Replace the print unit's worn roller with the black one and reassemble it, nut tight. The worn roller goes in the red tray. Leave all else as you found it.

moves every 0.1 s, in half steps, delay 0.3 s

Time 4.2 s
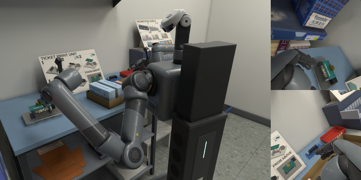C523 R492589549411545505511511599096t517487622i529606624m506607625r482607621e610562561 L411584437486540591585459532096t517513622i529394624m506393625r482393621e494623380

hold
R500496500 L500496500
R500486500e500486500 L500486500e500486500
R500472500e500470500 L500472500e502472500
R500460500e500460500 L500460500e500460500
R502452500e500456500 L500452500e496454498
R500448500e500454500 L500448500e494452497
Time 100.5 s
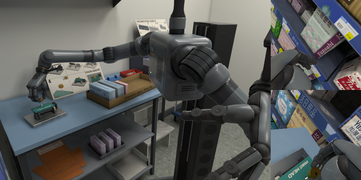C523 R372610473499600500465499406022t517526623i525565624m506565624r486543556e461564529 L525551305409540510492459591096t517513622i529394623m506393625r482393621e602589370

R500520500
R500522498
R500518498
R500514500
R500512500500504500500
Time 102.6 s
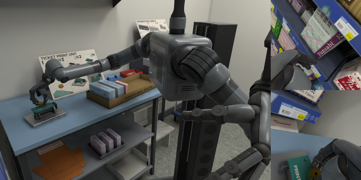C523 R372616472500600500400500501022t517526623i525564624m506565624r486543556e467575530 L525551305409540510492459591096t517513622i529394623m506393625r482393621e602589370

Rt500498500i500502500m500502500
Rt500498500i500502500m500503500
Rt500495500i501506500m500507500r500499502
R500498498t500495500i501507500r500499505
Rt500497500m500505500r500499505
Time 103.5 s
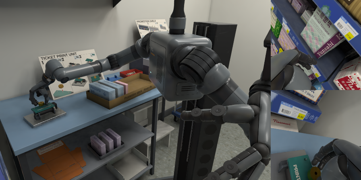C523 R372617473500600500400500501037t517519624i526573624m506573625r487542560e467575530 L525551305409540510492459591096t517513622i529394623m506393625r482393621e602589370

R502502500
R504504500
Rr500500501
hold
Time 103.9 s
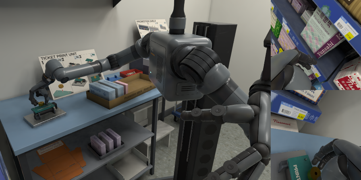C523 R372617473500600500400500501038t517519624i526574624m506574625r487541565e467575530 L525551305409540510492459591096t517513622i529394623m506393625r482393621e602589370

hold
R511496507
R522496519
R522498533
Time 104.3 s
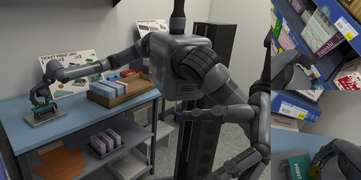C523 R372617473500600500400500501038t517519624i526574624m506574625r487540567e467575530 L525551305409540510492459591096t517513622i529394623m506393625r482393621e602589370

R519500541
R533500526i499493500
R548500504i499492500
R539500478e511500511
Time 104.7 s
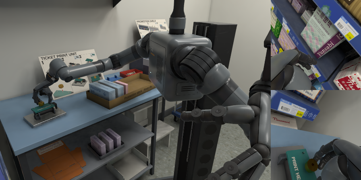C523 R375616477500600500400500501041t517519624i527580625m506574625r487540567e470575535 L525551304409540510492459591096t517513622i529394623m506393625r482393621e602589370

R521500458i499494499
R504500446 L500502496
R497504441i500502500
R491506441i500504501 L498500498
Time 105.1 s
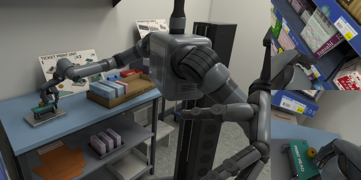C523 R383616478500600500400500502037t517519624i526571625m506574625r487540567e475575540 L525550305409540511493459591096t517513622i529394623m506393625r482393621e602589370

R486510436i500504501m500506502
R465510459i500503500m500509503
R451508490m500507502
R465500526m500501500 L498498504
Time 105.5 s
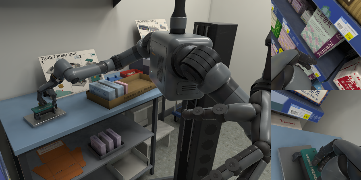C523 R383615467499600500400499502034t517519624i526571624m506568623r487540567e471577534 L526550305409540510493459591096t517513622i529394623m506393625r482393621e602589370

R486498553i500501500m500499499
R497498556
R502500553m500495499 L500500502
R508500549m500493499e518490536 L498500500
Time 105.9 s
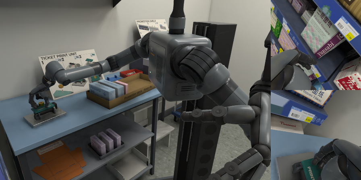C523 R375617466501600500400501501039t517519624i526573624m506576625r487540567e467576528 L525551304409540510492459591096t517513622i529394623m506393625r482393621e602589370

R515500546
R535502528i499493500m500499500
R548500504i499494500m500501500 L504500502
R537500476i500495500
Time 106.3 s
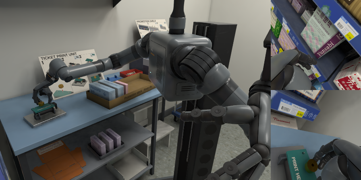C523 R375616477500600500400500500041t517519624i526579625m506573624r487540567e470575535 L524551304409540510492459591096t517513622i529394623m506393625r482393621e602589370

R517500458 L502500496
R504502446 L500500496
R497504441i500503500
R491504439i500505500 L498502498
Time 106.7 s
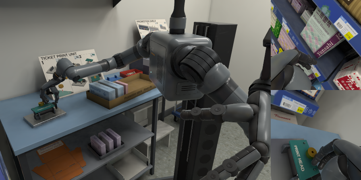C523 R383616478500600500400500502037t517519624i526570625m506574624r487540567e475575540 L525551305409540511493459591096t517513622i529394623m506393625r482393621e602589370

R484506430498494498500i500505500m500506502
R463510455m500509503 L497504494
R451508490m500507502 L496502498
R464500530m500501500e490484501 L497498506
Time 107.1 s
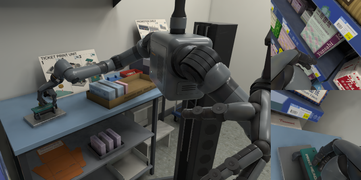C523 R383615467499600500400499502034t517519624i526572624m506568623r487540567e471577534 L526550305409540511493459591096t517513622i529394623m506393625r482393621e602589370

R485496555 L497496506
R497496558m500498499
R502500553500502500500 L498500500
R509502545m500493498
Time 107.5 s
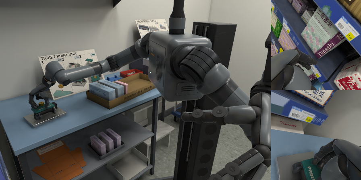C523 R375617467501600500400501500039t517519624i526574624m506576625r487540567e466576528 L525551304409540510492459591096t517513622i529394623m506393625r482393621e602589370

R517502544m500497500
R535502528i499493500m500499500 L504498502
R548500504i499493500m500501501
R537498476i500495500m500501500 L504500498
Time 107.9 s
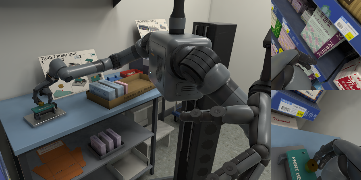C523 R375617477500600500400500501041t517519624i527580625m506574624r487540567e470575535 L524551304409540510492458591096t517513622i529394623m506393625r482393621e602589370

R517500458 L502502496
R504502446 L500502496
R497504443i500503500 L500502498
R491504439i500505501e472502462
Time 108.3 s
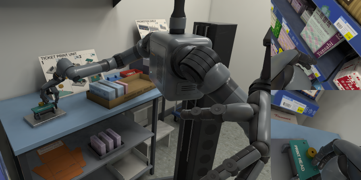C523 R383617478500600500400500502037t517519624i526570624m506574625r487540567e475576540 L525550305409540511493459591096t517513622i529394623m506393625r482393621e602589370

R484506430498494498500i500505501m500506502
R463510455i500503500m500509503 L495504493
R451508490m500507502
R464500530m500501500 L498496504
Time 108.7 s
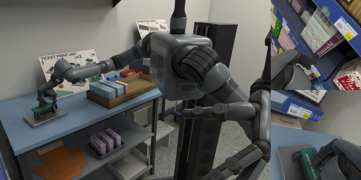C523 R383616467499600500400499502034t517519624i526572625m506568623r487540567e471577534 L526550305409540511493459591096t517513622i529394623m506393625r482393621e602589370

R483496554 L497496506
R486498551500502502500m500498499
R482500534m500496499
R486500514500500500500m500496499
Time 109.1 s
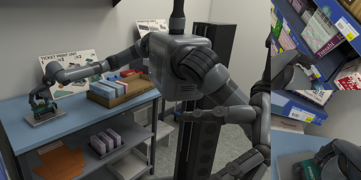C523 R375617467501600500400501500040t517519624i526574624m506576625r487540567e466576528 L525551304409540510492459591096t517513622i529394623m506393625r482393621e602589370

R494500501m500499500
L502500500
hold
hold
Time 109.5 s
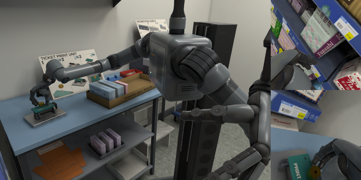C523 R372617473500600500400500501039t517519624i526574624m506574624r487540567e467575531 L525551304409540510492459591096t517513622i529394623m506393625r482393621e602589370

R500498498
R506500503
R517500510
R521500523
R518500536
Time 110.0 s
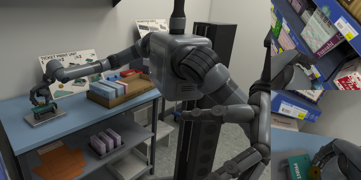C523 R372617473500600500400500501039t517519624i526574624m506574624r487540567e467575531 L525551305409540510492459591096t517513622i529394623m506393625r482393621e602589370

R526500537i500495500
R544500521i499492500e528494538
R545500493i499491499
R530500467i499491499
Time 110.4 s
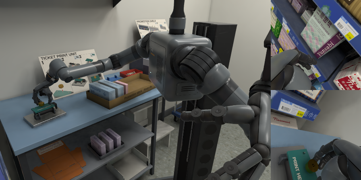C523 R375617477500600500400500501041t517519624i527580625m506574624r487540567e470575535 L525551304409540510492458591096t517513622i529394623m506393625r482393621e602589370

R514502449
R503502444i500499500 L500502496
R495504443i500503501
R490506434i500504501
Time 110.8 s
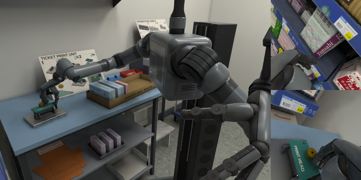C523 R383617478500600500400500502037t517519624i526571624m506574624r487540567e474575540 L525550305409540511493459591096t517513622i529394623m506393625r482393621e602589370

R474510449i500504500m500507502
R456508477i500503500m500507502
R456500511i500502500m500502501
R477498544 L500498504e495504495
